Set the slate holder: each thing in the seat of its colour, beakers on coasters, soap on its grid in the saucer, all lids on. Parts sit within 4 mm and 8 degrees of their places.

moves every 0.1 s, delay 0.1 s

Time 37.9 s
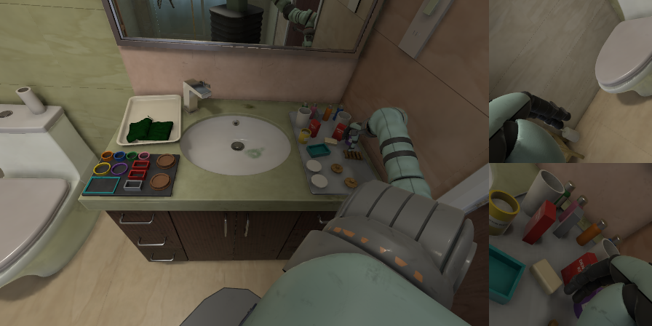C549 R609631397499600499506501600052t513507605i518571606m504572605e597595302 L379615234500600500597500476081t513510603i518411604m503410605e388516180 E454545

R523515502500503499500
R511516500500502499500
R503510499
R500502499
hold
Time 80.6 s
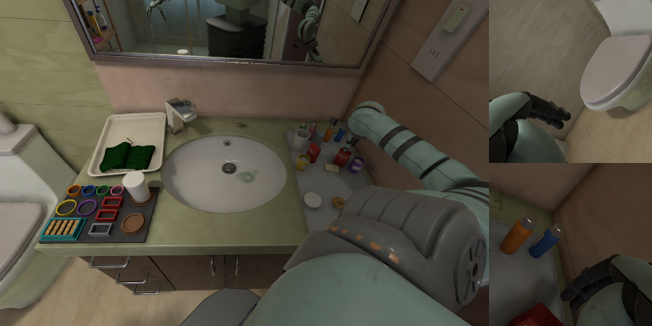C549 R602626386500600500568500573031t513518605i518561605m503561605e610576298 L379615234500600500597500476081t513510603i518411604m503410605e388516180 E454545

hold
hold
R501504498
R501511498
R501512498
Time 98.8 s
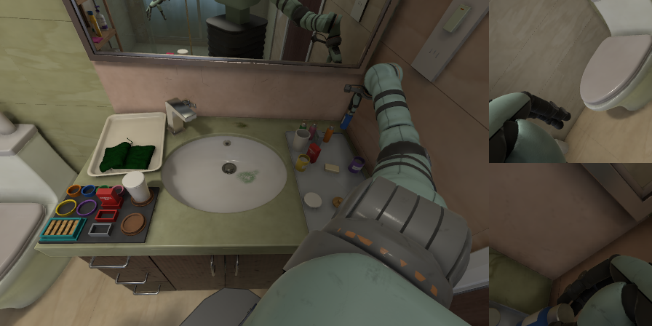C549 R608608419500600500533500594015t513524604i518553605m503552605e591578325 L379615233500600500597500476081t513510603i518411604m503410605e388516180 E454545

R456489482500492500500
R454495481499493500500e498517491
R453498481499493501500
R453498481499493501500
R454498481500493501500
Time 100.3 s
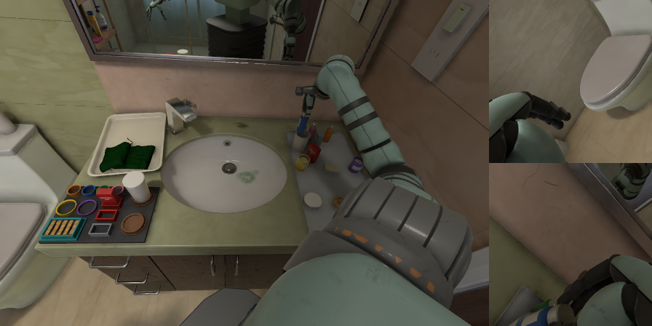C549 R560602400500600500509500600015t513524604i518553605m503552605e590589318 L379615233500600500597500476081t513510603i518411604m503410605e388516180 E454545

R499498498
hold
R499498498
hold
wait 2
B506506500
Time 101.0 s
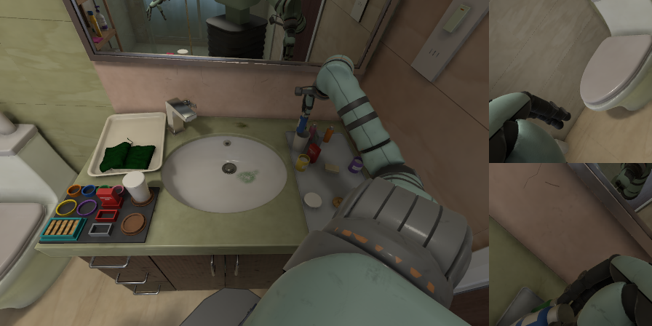C549 R559602400500600500509500600015t513524604i518553605m503552605e590589318 L379615233500600500597500476081t513510603i518411604m503410605e388516180 E454545

B516516500
B524524500
B526525500
B520519500
B509509500
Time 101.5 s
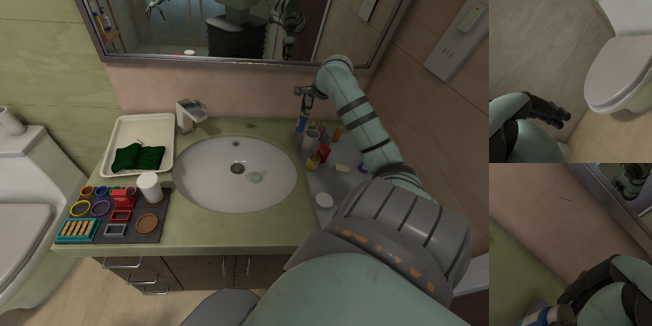C549 R558602400500600500509500600015t513524604i518553605m503552605e590589318 L378616233500600500597500476081t513510603i518411604m503410605e388516180 E454545

hold
hold
hold
hold
hold
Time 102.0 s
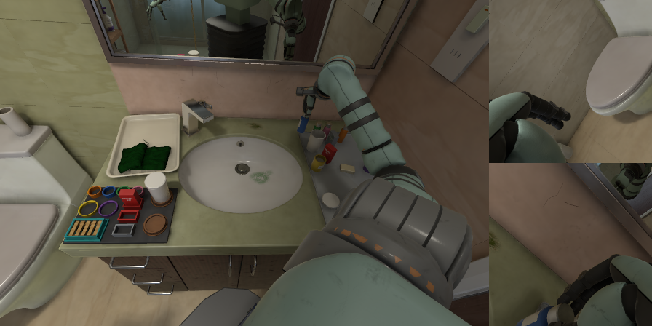C549 R559602400499600500509500600015t513524604i518553605m503552605e588589318 L379614233499600500597501476081t513510603i518411604m503410605e386516180 E454545

hold
hold
hold
hold
R488499494500498500500
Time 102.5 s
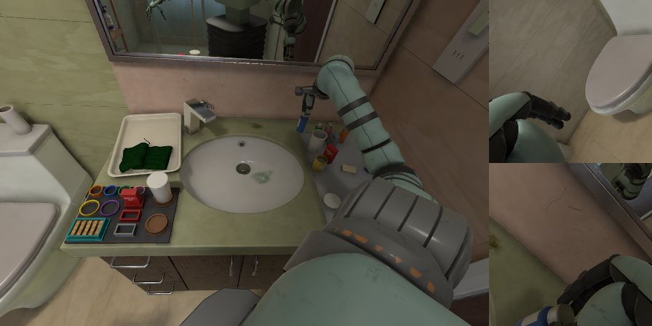C549 R559602400500600500509500600015t513524604i518553605m503552605e591589318 L379615233500600500597500476081t513510603i518411604m503410605e389516180 E454545

R472500489500497500500
R462501485500495500500
R456501482500493500500
R452501481500492500500t502510497m500496499
R450502480500491501500e484506510
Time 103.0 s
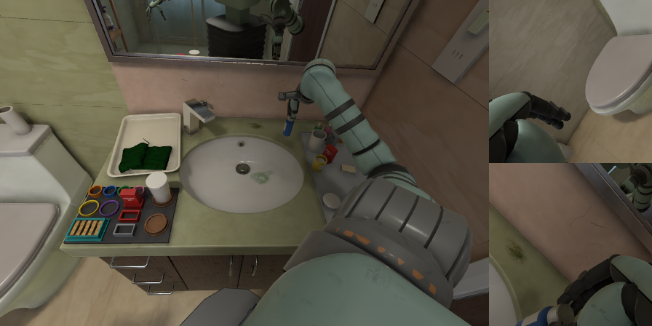C549 R544603394501600500502500600015t513524604i518553605m503552605e588590320 L379615233500600500597500476081t513510603i518411604m503410605e388516180 E454545

R449502479500490501500e481507511
R448502479500490501500e479505512
R448502479500490501500e476504513
R448502479499490501500e473505513
R449502479499490500500e471506513
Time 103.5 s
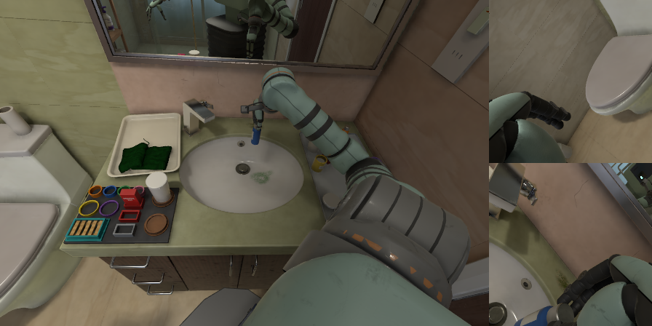C549 R515605384500600501484499599015t514524604i518553605m503551605e577593326 L379615233500600500597500476081t513510603i518411604m503410605e388516180 E454545

R449502480500489501500e468506512
R449503480500489501500e466507510
R449502480500489501500e464507509
R449502479500489501500e462506507
R449502479500489501500e461505505
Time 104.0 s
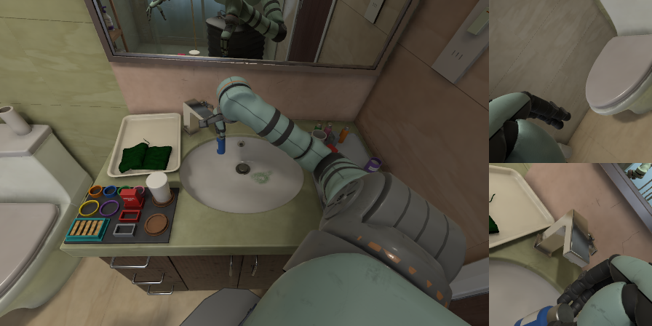C549 R487608373500600500465500594015t514524604i518553605m503551605e560596332 L379615233500600500597500476081t513510603i518411604m503410605e388516180 E454545

R449501480500489501500e460504504
R449502480500489500500e459503502
R450503480500489500500
R449502480500489501500
R449502480499490501500
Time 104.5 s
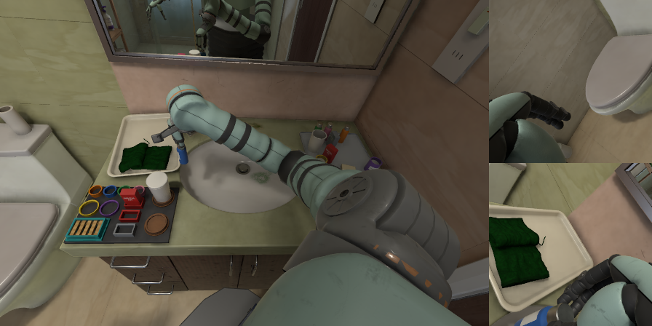C549 R459610362501600501446500584015t514524604i518553605m503551605e538598334 L379615233500600500597500476081t513510603i518411604m503410605e389516180 E454545

R450502480499490501500t500510497
R450502480500490501500
R450501480500490501500
R450502480500491501500
R451504481500492501500
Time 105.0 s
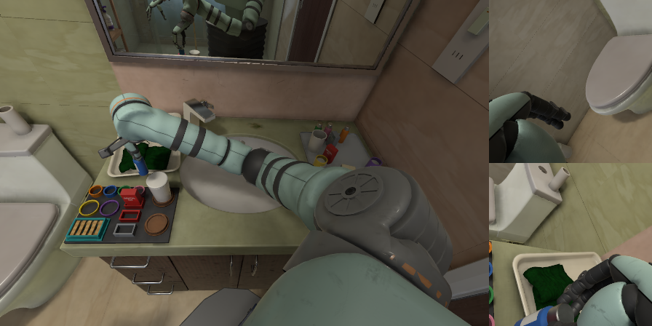C549 R430612351501600500431501573015t513524604i518553605m503552605e515595331 L379615233500600500597500476081t513510603i518411604m503410605e389516180 E454545

R457508483500493501500
R465511486500494501500
R478515491500496501500
R490517496500497502500
R498511499
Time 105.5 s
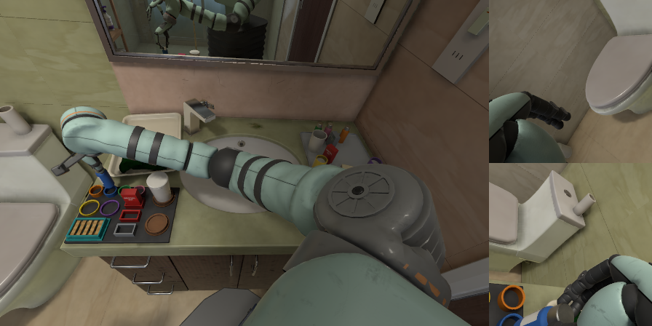C549 R409617343501600500423501564015t513524604i518553605m503552605e499590325 L380616233500600500597500476081t513510603i518411604m503410605e389516180 E454545

hold
hold
hold
hold
hold
hold
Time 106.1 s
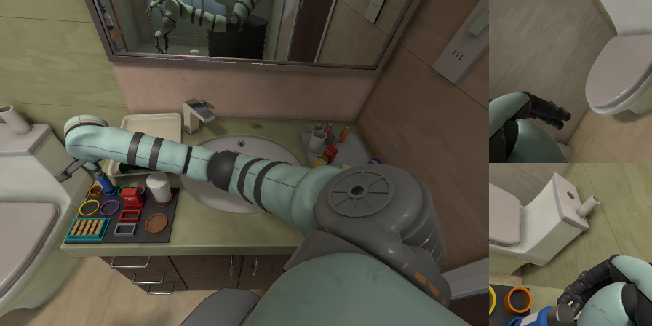C549 R408621343500600500422500563015t513524604i518553605m503552605e500591325 L379615233500600500597500476081t513510603i518411604m503410605e389516180 E454545

R502499501
hold
R502498500
hold
hold
R501499500500500499500
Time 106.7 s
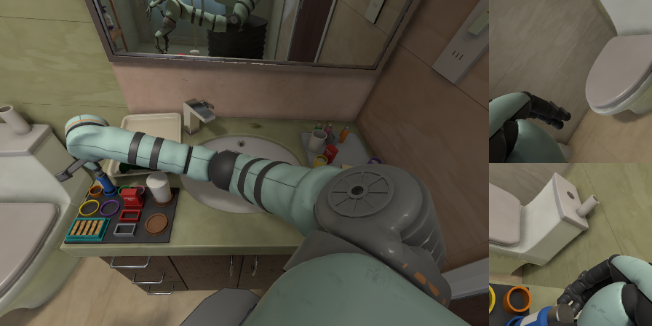C549 R408621343500600500422500563015t513524604i518553605m503552605e500591325 L379615233500600500597500476081t513510603i518411604m503410605e389516180 E454545

R500502499501500499500
R499503498501500499500
R500503499
R501503500
R502503500
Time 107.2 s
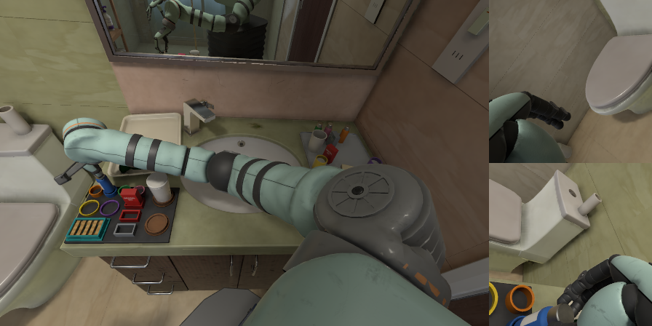C549 R407623343501600501422501563015t513524604i518553605m503552605e499591324 L379615233500600500597500476081t513510603i518411604m503410605e389516180 E454545

R502503500
R501503500
R501502500t499510497m500496498
R502502500
R502503500
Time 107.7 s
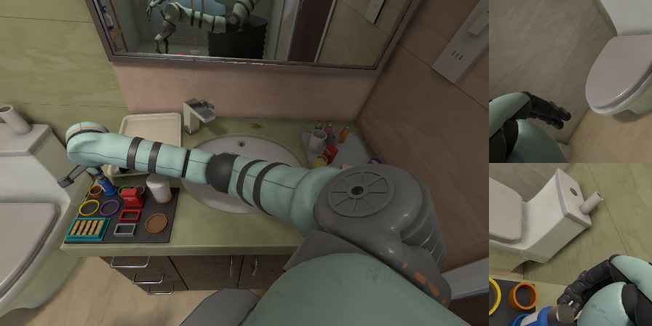C549 R407625343501600501422500563015t513524604i518552605m503551605e499592324 L379615233500600500597500476081t513510603i518411604m503410605e389516180 E454545

R501503500
R501502500
R502501499
hold
hold
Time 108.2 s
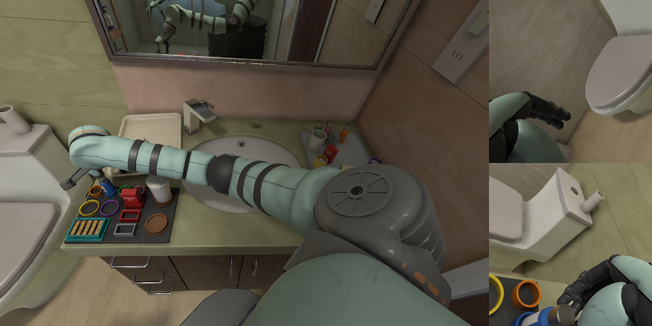C549 R407627343501600501422500563015t512524604i518552605m503551605e499592323 L379615233500600500597500476081t513510603i518411604m503410605e389516180 E454545

hold
R501499500t501506499i500496499m500498499
R501498500t500501500i500499500m500499500
Rt500499500i500501500m500501500
Rt500499500i500502500m500502500
R501498500t500498500i500502500m500502500
R501496500t500498500i500503500m500503500
R502487500t500496500i500504500m500504500
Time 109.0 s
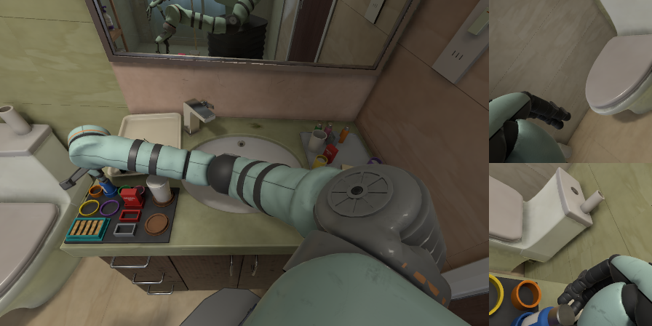C549 R407627343501600501422501563020t512522604i518554605m503554605e499592323 L379615233500600500597500476081t513510603i518411604m503410605e389516180 E454545

R504478501t500499500i500503500
R514475504500502500500t501494500i500507500m500508500
R526475509500504500500t501492500i500510500m501510500e516500512
R538481514500506500500e526505514
R548488517500507500500e534510513
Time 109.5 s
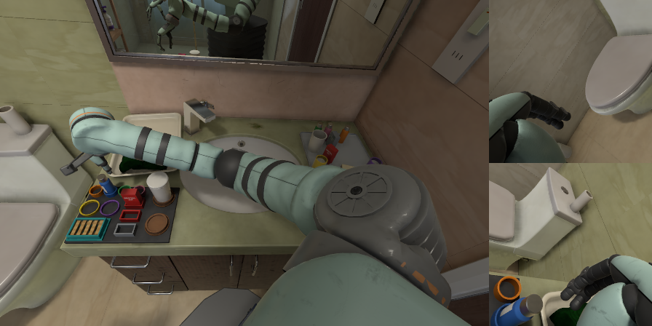C549 R415616346501600501425500566036t512515604i518564606m503564605e503592327 L380616233500600500597500476081t513510603i518411604m503410605e389516180 E454545

R553493518500507500500m500502500
R555496518500507499500
R554499517499508499500
R554501516499509499500
R555502516500509499500
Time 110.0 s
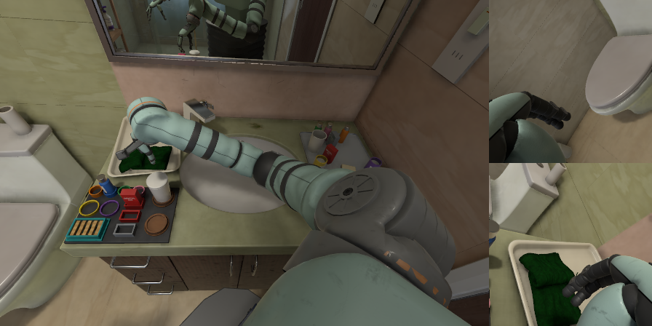C549 R443614355501600501435500576043t512512604i518567605m503567605e524598332 L379615233500600500597500476081t513510603i518411604m503410605e389516180 E454545

R555502515500509500500
R555502514500509500500
R555502514500509499500
R555502513499509499500
R555502512499509500500
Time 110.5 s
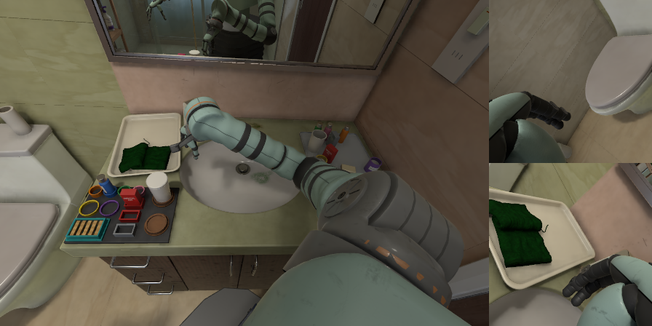C549 R472615363501600501448500586043t512512604i518567605m503567605e549600331 L379615233500600500597500476081t513510603i518411604m503410605e389516180 E454545

R556502512500509500500
R556502511500510499500
R555502510500510499500
R555502509500510499500
R555502509500510499500
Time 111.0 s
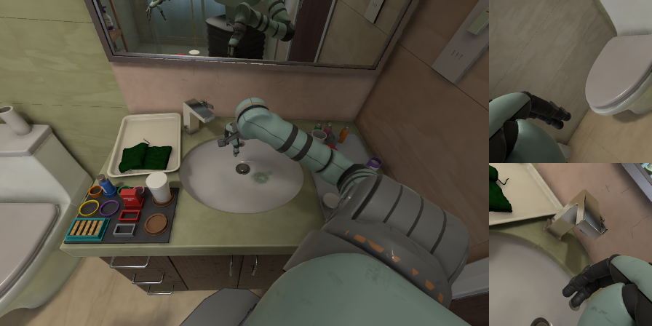C549 R502617370500600500464500593043t512512604i518567605m503567605e575597324 L379615233500600500597500476081t513510603i518411604m503410605e388516180 E454545

R555502509500510500500
R555502507500509500500
R555502506500509499500
R555501506500510499500e523497472
R556502506500510499500
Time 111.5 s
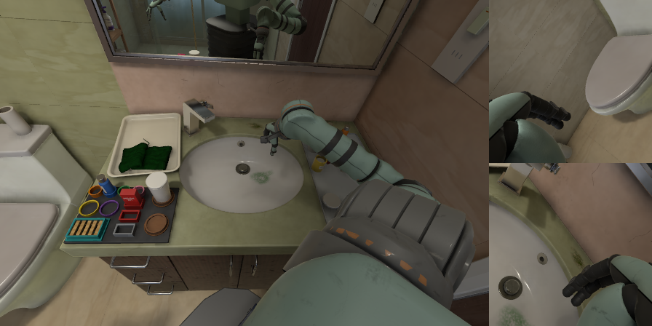C549 R532618374500600500481500598043t512512604i518567605m503567605e594593311 L379615233500600500597500476081t513510603i518411604m503410605e388516180 E454545

R556502505500509499500
R555502504501509500500
R555502503501509500500
R556502503500509499500
R556502502500509499500
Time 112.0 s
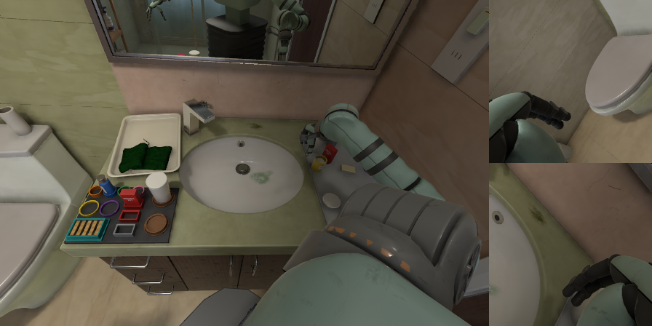C549 R563620377500600500498500600043t512512604i518567605m503567605e604591295 L379616234500600500597500476081t513510603i518411604m503410605e388516180 E454545

R555502501500509500500
R555501501500508500500e505500483
R555502500500508499500
R552508499501508499500
R548515499501507499500
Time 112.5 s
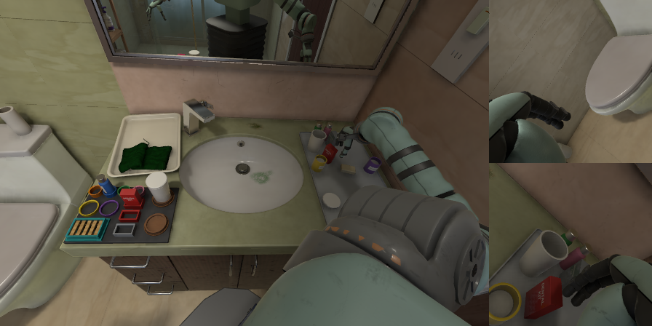C549 R593622378500600500514500599043t512512604i518567605m503567605e608589285 L379615234500600500597500476081t513510603i518411604m503410605e388516181 E454545

R537523499500506499500
R524530498500506500500
R512529499
R504522499500502499500
R500511499
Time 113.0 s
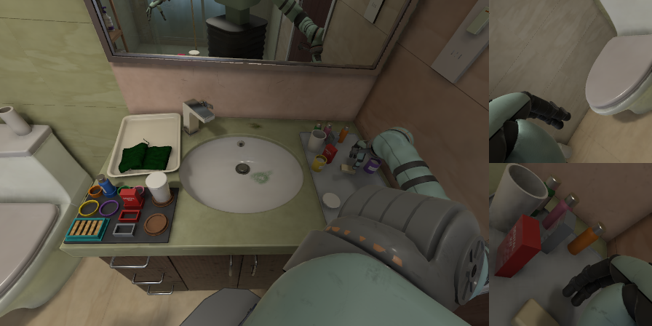C549 R608636378499600500524500597043t512512604i518567605m503567605e605594282 L379615234500600500597500476081t513510603i518411604m503410605e388516180 E454545

hold
R500499499
hold
R500499499
R500505500500499500500
R501511500501498500500
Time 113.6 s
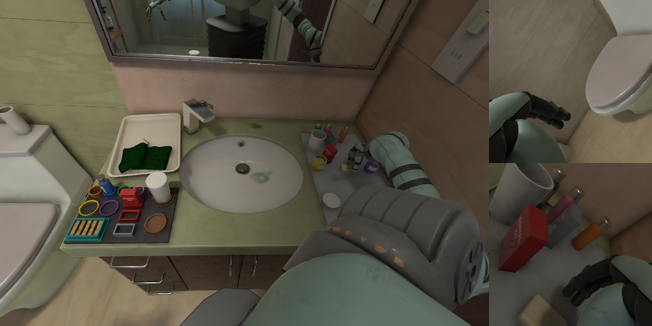C549 R608639378500600500524500597043t512512604i518567605m503567605e604595282 L379615234500600500597500476081t513510603i518411604m503410605e388516181 E454545

R501512499
R500510499500499500500t500503500i500497500m500498500
R500506499t500509500i500491500m500492500
Rt500503500i500496500m500497500
R500499499t500506499i500497499
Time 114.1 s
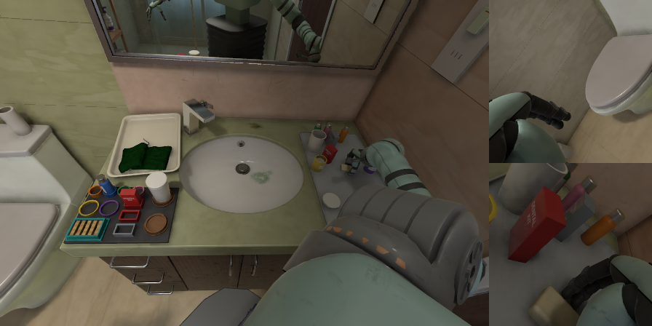C549 R608645378500600500522500598034t513516604i518562606m503563605e603597282 L379615234500600500597500476081t513510603i518411604m503410605e388516180 E454545

Rt500501500i500497500m500499500
R500499499t500503500i500495500m500496500
Rt500498500i500501500
Rm500496500
Rt500501500i500498500m500501500
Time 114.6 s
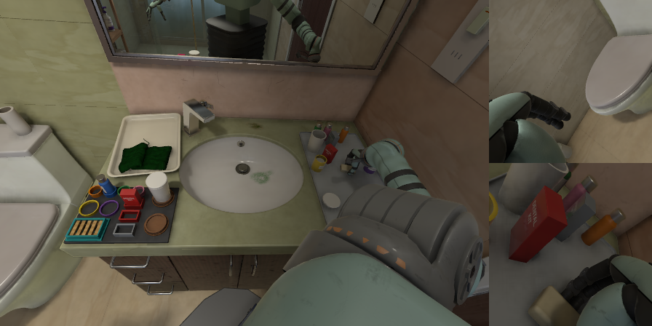C549 R608645378500600500522500598031t512517604i518561605m503560605e603598282 L379615234500600500597500476081t513510603i518411604m503410605e388516181 E454545

Rt501507499i500494499m500500499
Rt501512498i499491498m500499499
Rt501510498m500497499
Ri500493499
hold
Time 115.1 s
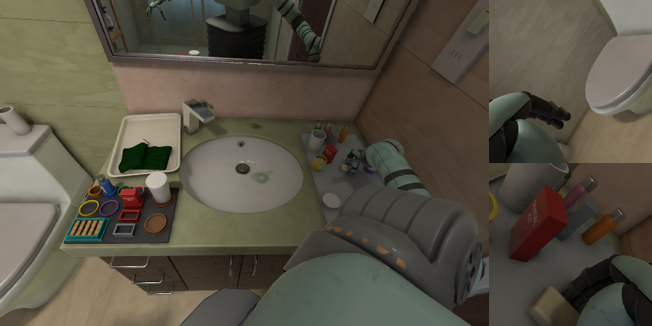C549 R608645378500600500522500598028t513519604i517559605m503560604e603598282 L379615234500600500597500476081t513510603i518411604m503410605e388516180 E454545

R499498499m500498500
hold
hold
hold
R500485499500498500500
R500470499500495500500
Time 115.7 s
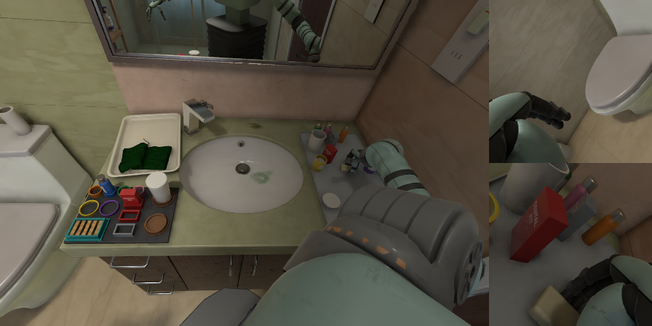C549 R608645378500600500522500598028t513519604i518559605m503560605e603598282 L379615234500600500597500476081t513510603i518411604m503410605e388516181 E454545

R500459499500490500500
R497453499500486501500e516475501
R487453501500483501500
R475457504500482500500
R462469507500483500500
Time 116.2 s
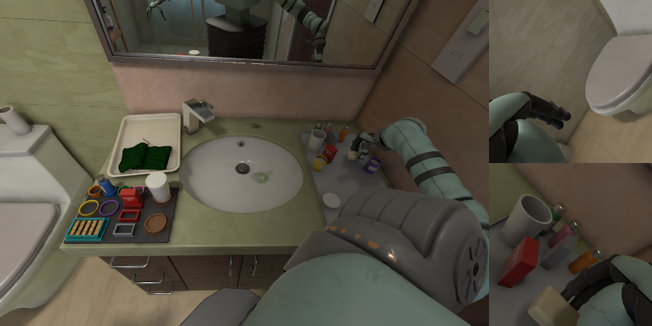C549 R605624378500600500501500600028t513519604i518559605m503560605e610586282 L379615234500600500597500476081t513510603i518411604m503410605e388516181 E454545

R452481509500483500500
R447490508500483500500
R446496507500483501500e493501522
R446498506500484501500e491503523
R445497504500484500500e490503524
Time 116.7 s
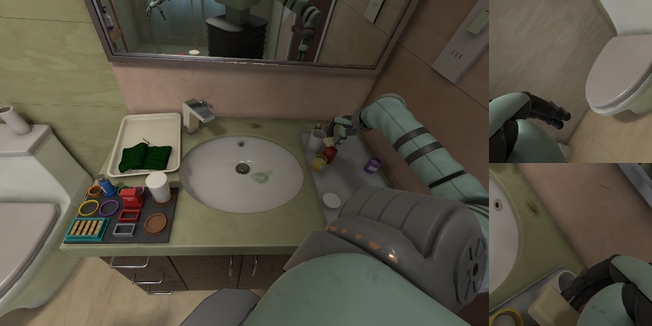C549 R580615383500600500469500595028t513519604i518559605m503560605e610581292 L379615234500600500597500476081t513510603i518411604m503410605e388516180 E454545

R446497502500485501500
R446497501500487501500
R445497499500488501500
R445497497500488501500
R446497496500489501500
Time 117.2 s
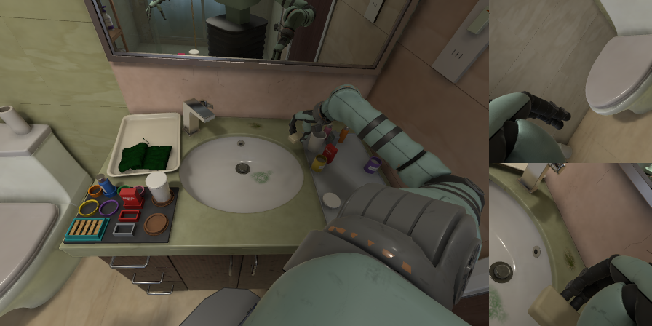C549 R550614384501600500445501583028t513519604i518559605m503560605e604581306 L379615233500600500597500476081t513510603i518411604m503410605e388516180 E454545

R446497495500491501500e480503526
R446497493500492501500e478504525
R446497491501493501500e476503525
R446497489501495501500e474504524
R447497487500496501500e471506524
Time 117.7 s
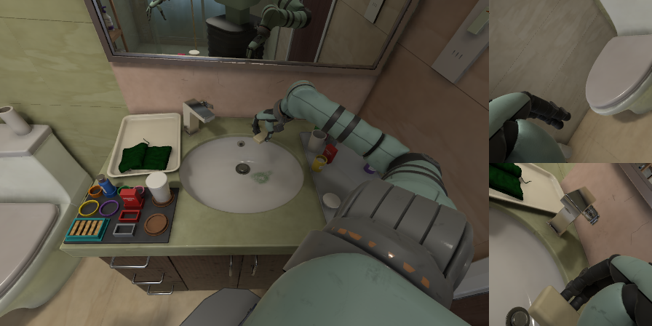C549 R520614382501600500431500573028t513519604i518559605m503560605e593581320 L379615233500600500597500476081t513510603i518411604m503410605e388516180 E454545

R447497486500497501500e468508523
R447498484500498501500e464510521
R448497482e462511518
R448497480500501501500e459512516
R449497478500503501500e456512514
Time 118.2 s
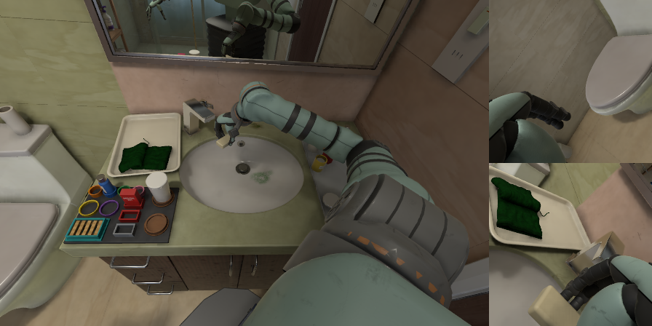C549 R491614374501600500428500569028t513519604i518559605m503560605e575585332 L379615233500600500597500476081t513510603i518411604m503410605e388516180 E454545

R450497477500504501500e454512511
R452497476500505501500e452512507
R453497474500506500500e450512504
R453497472500507500500
R454497471500508501500
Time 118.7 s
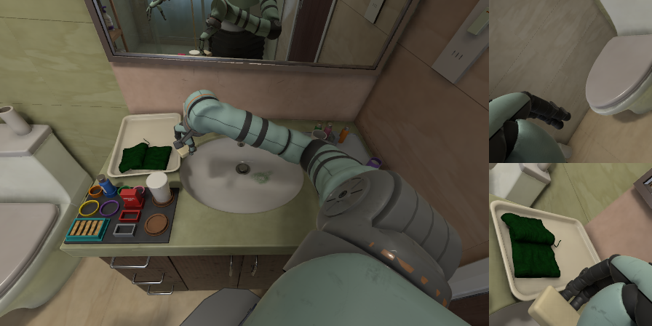C549 R463613361501600500434500575028t513519604i518559605m503560605e550592338 L379615233500600500597500476081t513510603i518411604m503410605e389516180 E454545

R455497469500509501500
R456498468500510500500
R457499467500511500500
R458500466500512501500
R460502465500513501500
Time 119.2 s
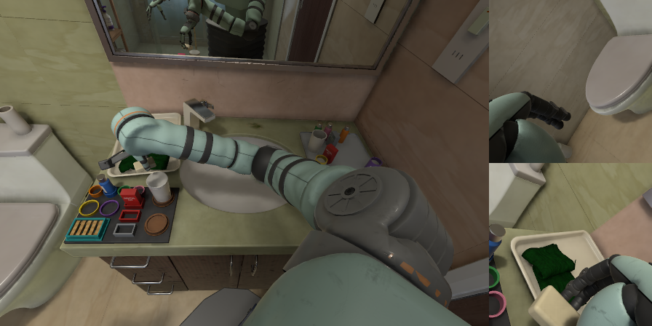C549 R438613345501600500449501586028t513519604i518559605m503560605e520595333 L379615233500600500597500476081t513510603i518411604m503410605e389516180 E454545

R461504464500514501500
R462507463501514501500
R464510463501515500500
R466516464500515500500
R470522467500515501500e466485468
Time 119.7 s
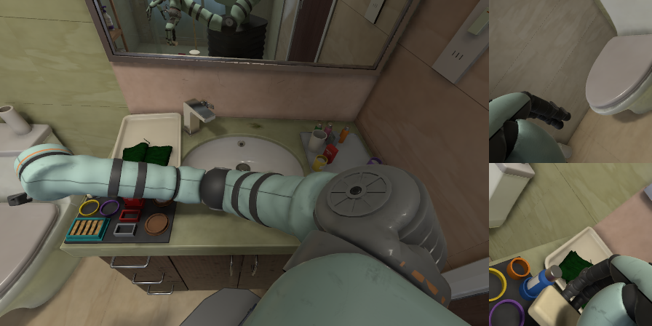C549 R416617325501600500474500596028t513519604i518559605m503560605e493595314 L379615233500600500597500476081t513510603i518411604m503410605e389516180 E454545

R478528474500513501500e474482479
R486530483500511501500e480482486
R493527492499509501500e487486492
R499521498499505502500e493491497
R501511500499502501500e497495500
